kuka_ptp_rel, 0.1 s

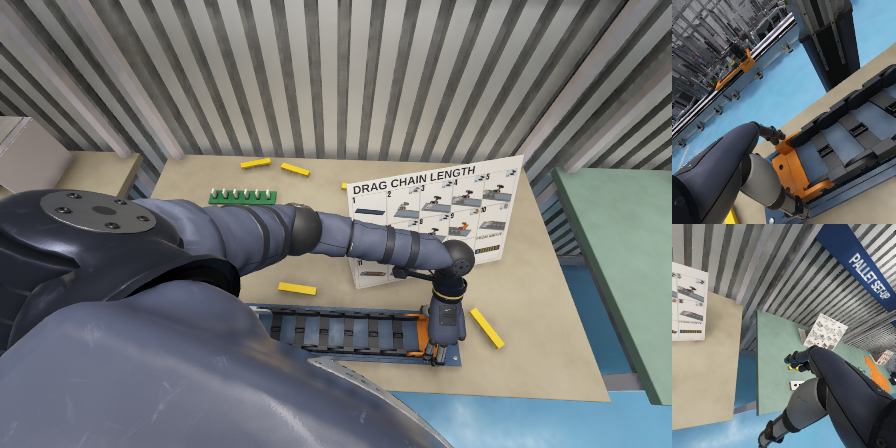R joints 88 98 -78 120 -100 65 -155, 441 -440 422, 0 0 -100, 100 0 0, 96, tips 15 -12 123, 21 106 124, 4 106 125, -13 107 122, -28 104 102. L joints 39 6 -76 72 77 -79 -91, 327 -72 47, 0 0 -100, 85 52 0, 96, tips 16 8 124, 24 -103 125, 6 -103 126, -10 -43 56, -22 -42 51. Torso joints 923. Base. Camera 107 36 759, 43 28 -86, 55 -84 0

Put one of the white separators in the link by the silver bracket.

L: PTP_REL {A1 0.57, A2 0.49, A3 0.38, A4 1.85, A5 0.30, A6 -0.91, A7 1.37}
L: GRIP(96.0)
L: SET_thumb({thumb_x -1.0, thumb_y 0.3, thumb_z -0.2})
L: SET_ring({ring_x 0.0, ring_y -1.7, ring_z 2.4})
L: SET_little({little_x -1.1, little_y -0.8, little_z -1.8})
